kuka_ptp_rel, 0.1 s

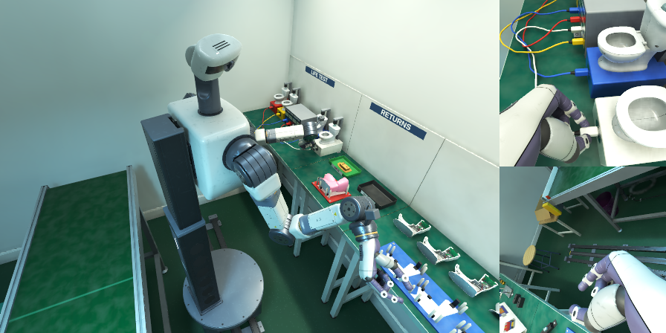R joints 16 3 55 131 -55 -90 128, 213 -652 250, 27 -92 -28, -88 -12 -45, 12, tips 15 28 124, 15 66 125, 6 43 74, -10 41 66, -22 39 59. L joints 44 3 -40 65 -7 -91 136, 700 124 43, 53 -21 -83, 1 -97 25, 0, tips 11 -36 123, 16 -57 125, 7 -45 62, -10 -43 56, -22 -42 51. Torso joints 723. Base. Camera -253 -710 894, 41 66 -63, 84 -55 -2

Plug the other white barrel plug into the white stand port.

R: GRIP(11.9)
L: PTP_REL {A1 0.01, A2 -0.01, A3 0.01, A4 -0.05, A5 0.01, A6 0.03, A7 -0.01}
L: SET_thumb({thumb_x -4.0, thumb_y 17.0, thumb_z 6.0})
L: SET_index({index_x -3.7, index_y -17.9, index_z 7.1})
